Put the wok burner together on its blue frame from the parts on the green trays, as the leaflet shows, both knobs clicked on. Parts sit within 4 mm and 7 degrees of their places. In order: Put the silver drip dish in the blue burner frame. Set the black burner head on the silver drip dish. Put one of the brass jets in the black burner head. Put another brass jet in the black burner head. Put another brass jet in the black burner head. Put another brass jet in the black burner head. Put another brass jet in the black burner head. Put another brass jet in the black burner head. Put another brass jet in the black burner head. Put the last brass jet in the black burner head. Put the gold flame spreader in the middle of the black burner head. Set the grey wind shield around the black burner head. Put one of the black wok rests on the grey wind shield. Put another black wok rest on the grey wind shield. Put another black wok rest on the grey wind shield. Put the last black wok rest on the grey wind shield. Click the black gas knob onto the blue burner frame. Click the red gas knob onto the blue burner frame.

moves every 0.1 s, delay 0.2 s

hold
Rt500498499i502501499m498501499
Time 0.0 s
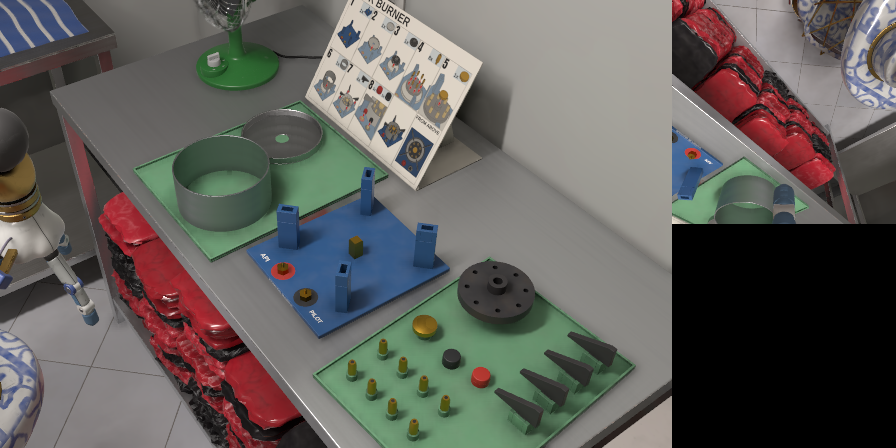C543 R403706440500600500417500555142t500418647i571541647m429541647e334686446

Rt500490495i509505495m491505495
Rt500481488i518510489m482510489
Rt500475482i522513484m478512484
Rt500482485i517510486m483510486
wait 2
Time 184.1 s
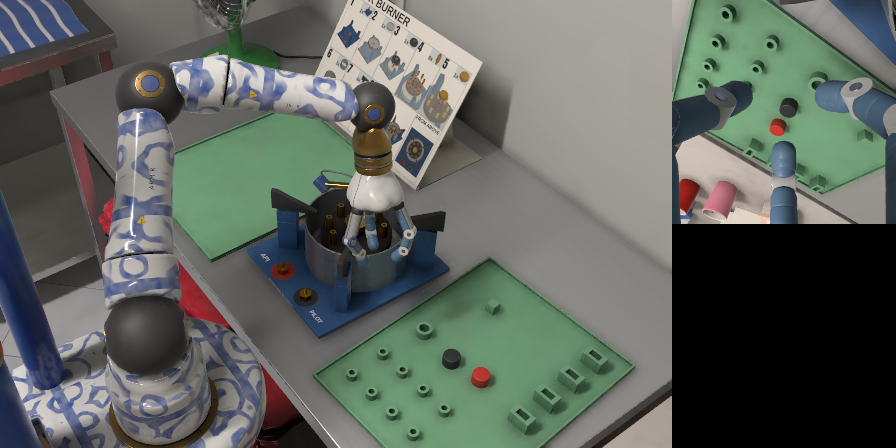C543 R519744494507596474575512565046t500469646i527515646m473515647e435670501

R536533475509498496500e538498493
R535534475509498496500e542499491
R534534476509498496500e542501489
R530532478509498496500e541503488
R524526483507499497500
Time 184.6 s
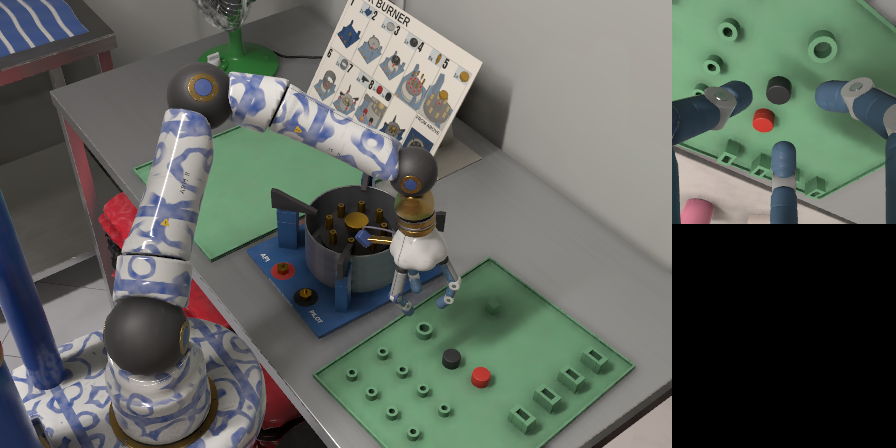C543 R538760482513599490573497568046t500469646i527515646m473515647e454669498

R517518488505499498500
R510511494
hold
R500501499501500499500
hold
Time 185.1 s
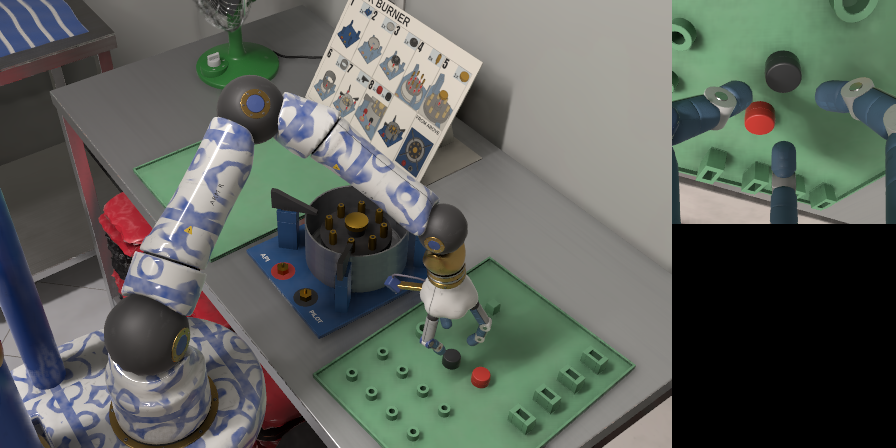C543 R549772474517599501571488569046t500469646i527515646m473515647e471671493

R500500500
R500504501
R501511502
R501518501
R501524501
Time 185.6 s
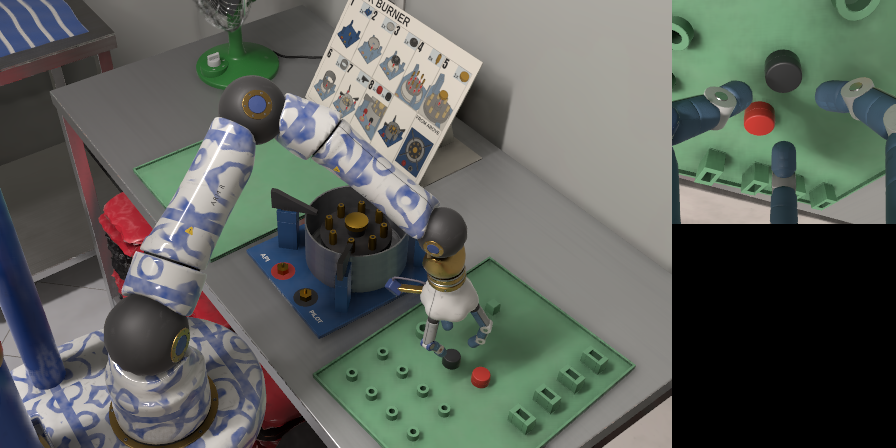C543 R549773474517598501571486569046t500469646i527515646m473515647e471671493

R500524501t500505500i496498500m504498500
R500520500e507513504
R500513500i496498500m504498500
Rt500505500i496498500m504497500
Rt500505500i496498500m504497500
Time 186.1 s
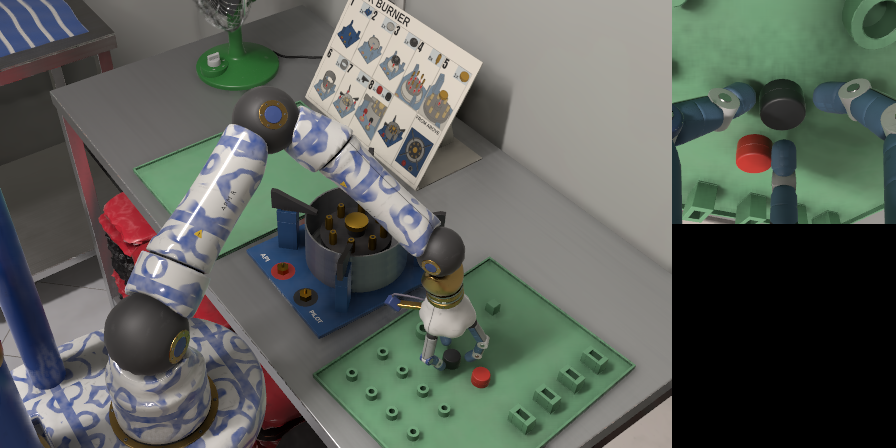C543 R550784475517599501571487569040t500472646i524514646m475514647e475677494

Ri496498500m504497500
Rt500505500i496497500m505498500
Rt500500501i496497500m505498500
Rt500505498i494496497m507496497
Rt500515493i482490490m519489489
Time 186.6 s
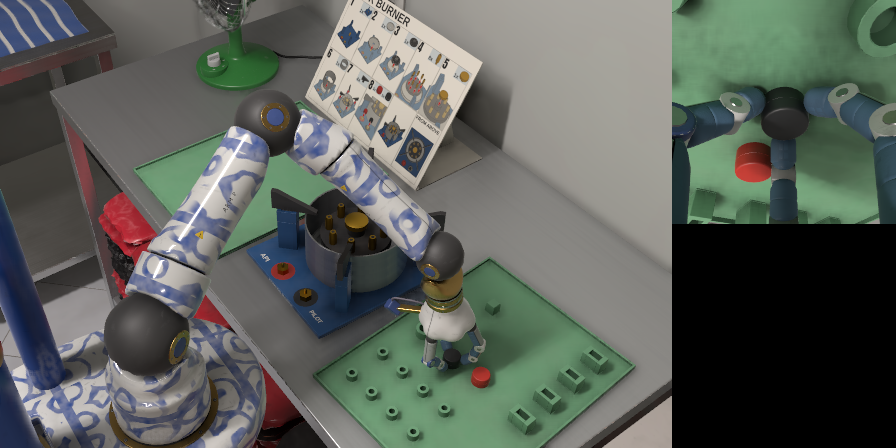C543 R550785475517598501571487569029t500478647i520512647m480511647e475678495

Rt500524486i472484480m529483479
Rt500526485i469483478m531482477
R500498499t500524486
R500491500t500523487
R498482501
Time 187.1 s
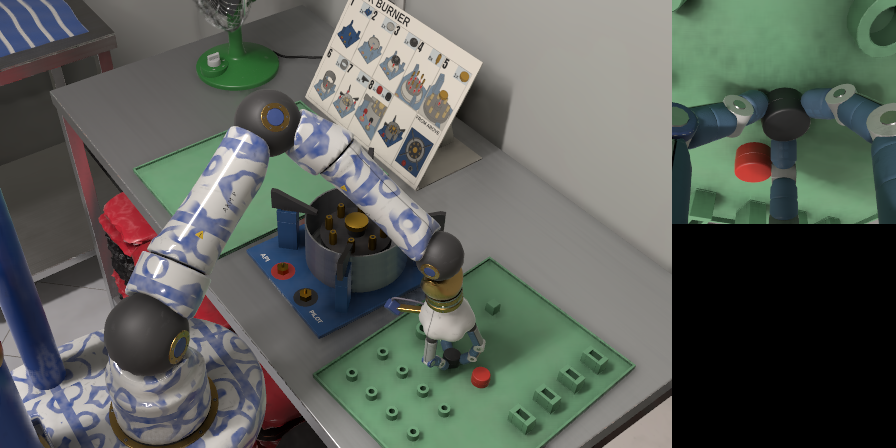C543 R550785475517598501571486569024t500481645i518510646m482510646e475678495

R491471505
R482463510500501500500
R472462515499502500500e460478502
R465464519499503501500e453481503
R462465521500503501500e450482501
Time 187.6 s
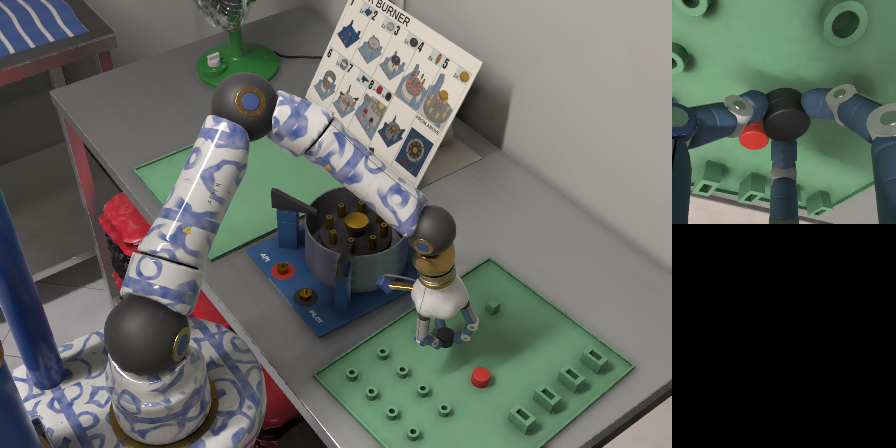C543 R543770479518598501572486568024t500481645i518510646m482510646e463668494

R461465520500503501500
R461466520499503501500
R460467521499503501500e450489493
R460469522500503500500e451494493
R460474522500503500500
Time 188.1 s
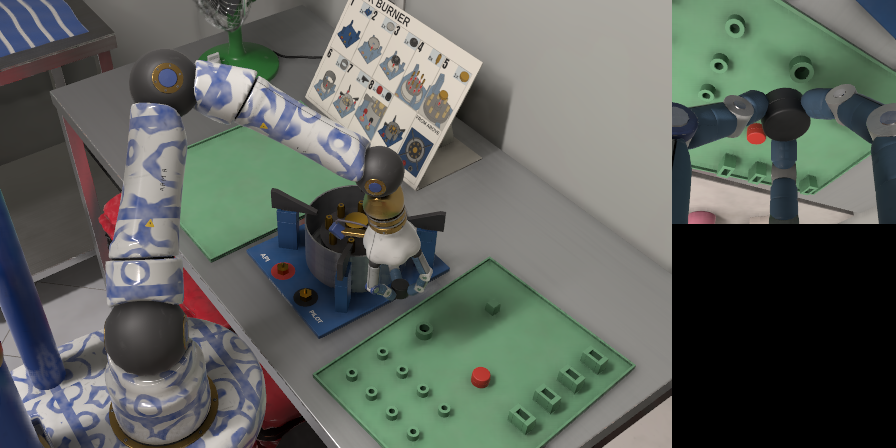C543 R524753488518598500575486564024t500481645i518510646m482510646e442660492

R459484522499503501500
R457494523499504501500
R455499524500504501500e457511496
R455501524500503500500e458514495
R459507521500503501500e465514495
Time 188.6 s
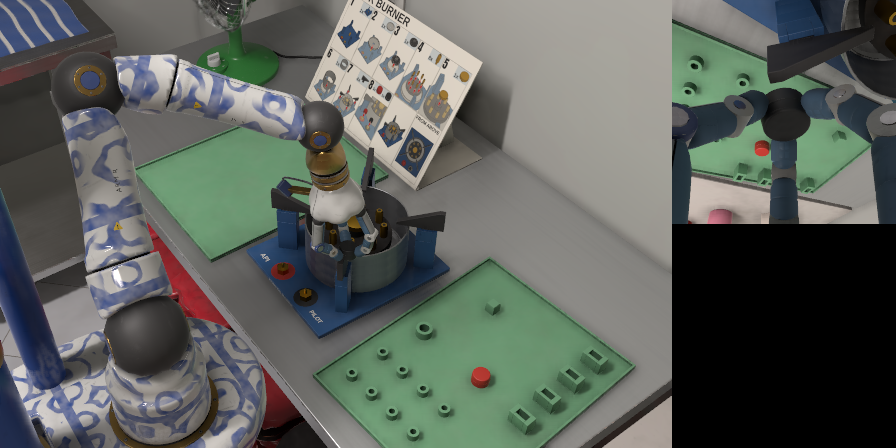C543 R502744500518598499579486559024t500481645i518510646m482510646e417658488

R467516518500503501500
R479530511
R489543505
R496547501e505514516
R499543500e507515517
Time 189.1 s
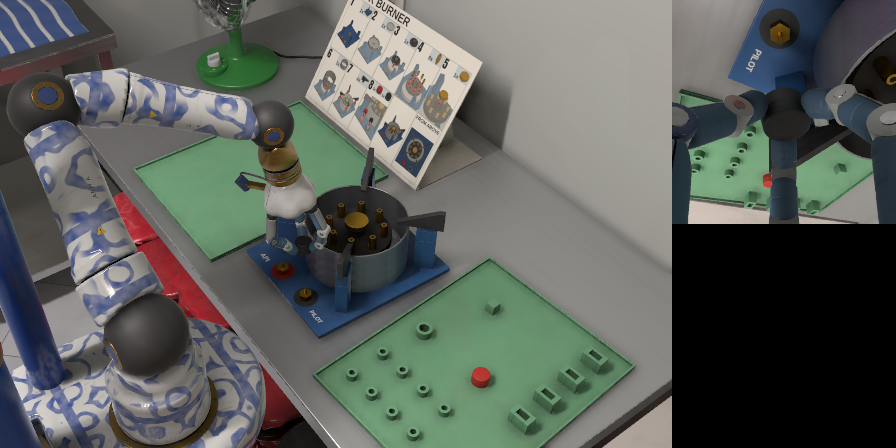C543 R485753509518598498582486556024t500481645i518510646m482510646e400666488

R500533500
R500522499
R500510499
Rt500522488i469484478
hold
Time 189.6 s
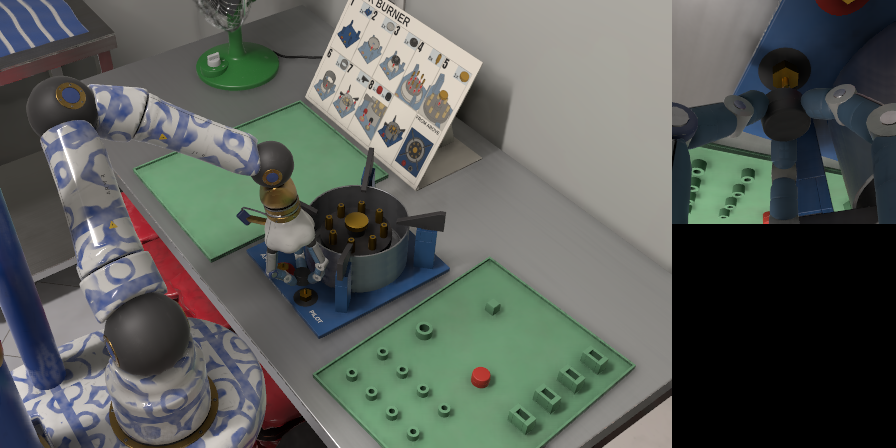C543 R485771510517598498582487556024t500481645i518510646m482510646e403672495

hold
R501504500502500498500
R502509500503500496500
R502511500504500495500
R501512500503500496500
R500510500502500498500
